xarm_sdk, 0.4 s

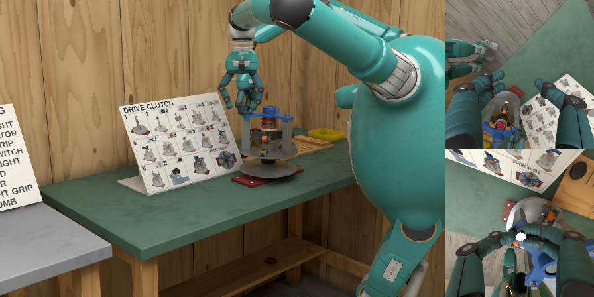R 507 -42 224, -1 -1 -100, -5 -100 1, 9, tips 0 -13 129, 12 13 131, -12 12 131. L 408 239 316, 1 0 -100, 95 33 1, 50, tips 0 34 145, 12 -33 147, -12 -33 146. Base. Camera -167 1655 604, 39 -88 -26, -91 -41 -1
right.set_servo_cartesian([506.7, -42.0, 224.5, 179.2, 0.4, -2.9])
right.set_gripper_position(57)
right.move_thumb(0.0, -13.1, 129.3)
right.move_index(11.5, 12.6, 130.8)
right.move_middle(-11.5, 12.4, 130.9)
left.set_servo_cartesian([408.1, 239.2, 316.1, 179.7, 0.3, 109.1])
left.set_gripper_position(334)
left.move_thumb(0.0, 33.7, 145.3)
left.move_index(11.5, -32.9, 146.6)
left.move_middle(-11.5, -32.9, 146.4)
base.move(0.0, 0.0, 0.0)

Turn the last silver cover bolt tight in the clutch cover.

right.set_servo_cartesian([506.4, -41.0, 224.6, 179.5, 0.1, -16.5])
right.set_gripper_position(97)
right.move_thumb(0.0, -15.7, 129.4)
right.move_index(11.5, 15.1, 130.8)
right.move_middle(-11.5, 14.9, 130.9)
left.set_servo_cartesian([408.0, 239.1, 316.4, 179.6, 0.3, 109.1])
left.set_gripper_position(337)
left.move_thumb(0.0, 34.0, 145.3)
left.move_index(11.5, -33.4, 146.6)
left.move_middle(-11.5, -33.2, 146.4)
